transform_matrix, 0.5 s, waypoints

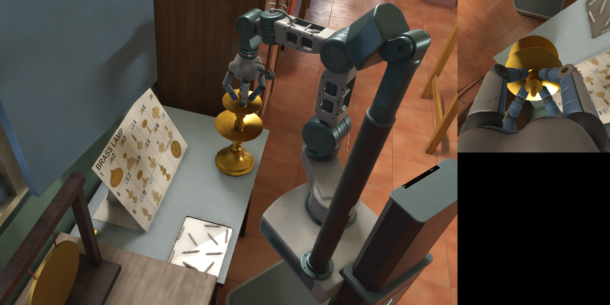R 499 25 324, 0 0 -100, 56 83 0, 34, tips 0 -27 158, 27 0 158, 0 27 158, -27 0 158. Base. Camera -376 748 1217, 55 -43 -72, -56 -83 7
matrix: -0.831 0.557 -0.002 0.499 0.557 0.831 0.001 0.025 0.002 0.000 -1.000 0.324; gripper: 0.034; thumb: 0.000 -0.027 0.158; index: 0.027 0.000 0.158; middle: 0.000 0.027 0.158; ring: -0.027 0.000 0.158
base: 0.000 0.000 0.000

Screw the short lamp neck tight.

matrix: -0.829 0.559 -0.001 0.499 0.559 0.829 0.001 0.025 0.001 0.000 -1.000 0.324; gripper: 0.022; thumb: 0.000 -0.021 0.158; index: 0.021 0.000 0.158; middle: 0.000 0.021 0.158; ring: -0.021 0.000 0.158
base: 0.001 0.000 -0.001
